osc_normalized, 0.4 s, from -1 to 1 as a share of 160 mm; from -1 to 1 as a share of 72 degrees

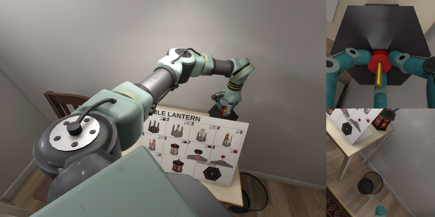R 381 -262 417, 34 78 -52, 92 -39 2, 142, tips 0 -82 147, 71 41 147, -71 41 147. L 631 273 150, 0 -3 -100, -17 98 -3, 25, tips 0 20 145, 19 -12 146, -16 -10 146. Base. Head 52 47. Camera 76 63 714, 41 54 -73, 79 -61 0

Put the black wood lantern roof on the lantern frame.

[-0.005, -0.002, 0.001, 0.000, 0.000, 0.000, -1.00, 0.000, 0.000, 0.000, 0.000, 0.000, 0.000, 0.000, 0.000, 0.000, -0.002, -0.004, -0.004, 0.000, 0.000, 0.000, 0.58, 0.000, 0.192, 0.110, 0.242, -0.147, 0.187, -0.230, -0.135, 0.185, 0.000, 0.000, 0.000, 0.000, 0.000]
